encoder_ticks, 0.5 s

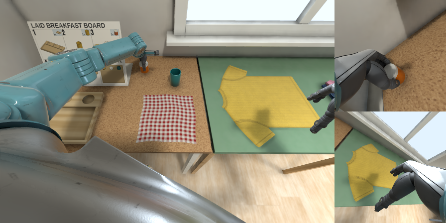R joints 55 45 -36 120 43 -98 46, 502 -239 241, 0 0 -100, 100 0 0, 96, tips 15 -12 123, 21 106 124, 4 106 125. L joints 65 40 -66 50 37 -54 60, 638 460 40, 0 0 -100, -78 -63 0, 41, tips 15 -19 124, 21 -75 125, 4 -74 125. Torso joints 329. Base. Head 28 57. Camera 122 33 571, 48 25 -84, 47 -88 0
2671,2559,1641,3418,2540,931,2574,96,15,-12,123,21,106,124,4,106,125,2783,2501,1300,2616,2473,1433,2732,41,15,-19,124,21,-75,125,4,-74,125,329,0,0,2048,2366,2701

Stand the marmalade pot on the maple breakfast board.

2671,2559,1641,3419,2540,931,2574,96,15,-12,123,21,106,124,4,106,125,2751,2645,1283,2942,2442,1276,2907,25,17,-42,118,20,-58,122,4,-67,123,329,0,0,2048,2366,2701
